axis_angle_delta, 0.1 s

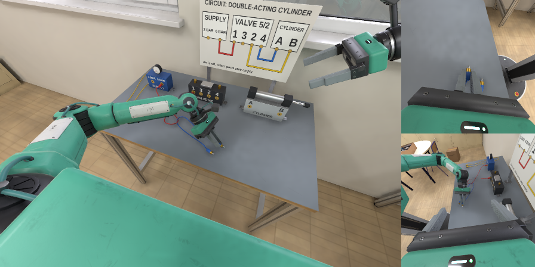R 590 -126 343, -5 82 -56, 100 4 -4, 110. L 503 77 35, -18 -68 -71, -97 26 0, 12. Base. Camera 127 25 569, 58 20 -79, 33 -95 0

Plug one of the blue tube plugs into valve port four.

right position: 0.0 0.0 0.0; rotation: -0.98 -0.18 -0.02 0.1
left position: 1.6 0.8 2.8; rotation: 0.00 0.00 1.00 12.5; gripper: 0.0
base: 0.0 0.0 0.0
